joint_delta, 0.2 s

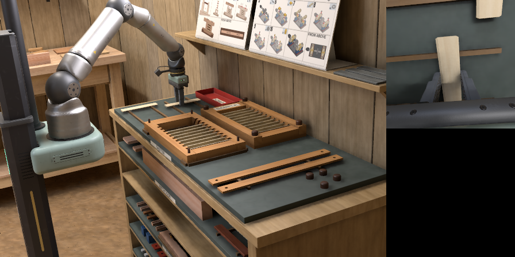R joints -29 49 -2 83 2 48 26, 573 285 38, 0 0 -100, 0 100 0, 33. Torso joints 480. Base. Camera -214 -1687 640, 37 87 -33, 91 -42 -8

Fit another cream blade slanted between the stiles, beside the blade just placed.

R500499500503500497499467
